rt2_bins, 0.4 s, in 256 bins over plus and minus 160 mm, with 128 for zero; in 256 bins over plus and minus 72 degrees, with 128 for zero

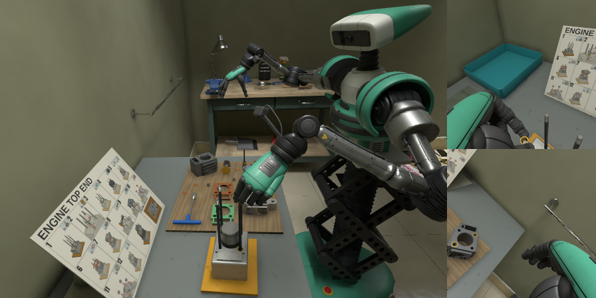R 510 -251 325, 1 1 -100, 99 16 1, 96, tips 15 -12 123, 21 106 124, 4 106 125, -13 107 122, -28 104 102. L 498 454 263, 39 -28 -88, -56 -83 1, 0, tips 16 -36 125, 16 -57 126, 6 -44 69, -10 -41 61, -21 -40 55. Base. Camera 506 967 646, 5 -89 -44, -100 -3 -4

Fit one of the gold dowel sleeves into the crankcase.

0 128 128 128 128 128 128 0 128 128 128 128 128 128 128 128 128 128 128 128 128 128 128 128 128 96 128 128 128 255 128 128 128 128 128 128 128 128 128 128 128 128 128 128 128 128 128 128
